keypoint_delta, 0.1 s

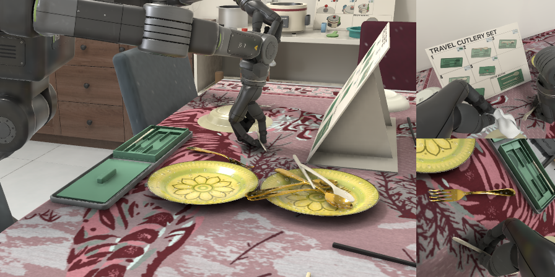R 120 431 1259, 50 86 0, -86 50 0, 0, tips 15 41 123, 24 53 125, 6 54 124, -11 43 56, -22 42 51. L 144 243 1452, -14 90 -40, -94 0 33, 0, tips 16 -38 126, 25 -50 126, 7 -48 126, -10 -43 56, -22 -42 51. Base. Camera 1197, 0 32 95, 100 1 0

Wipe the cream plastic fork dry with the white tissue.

R500499500t500501500i500501500m500500501r500500500l501499500 L500500500500500500500500500t500486496i498507497m499505497r500500500l501501500 B500500500
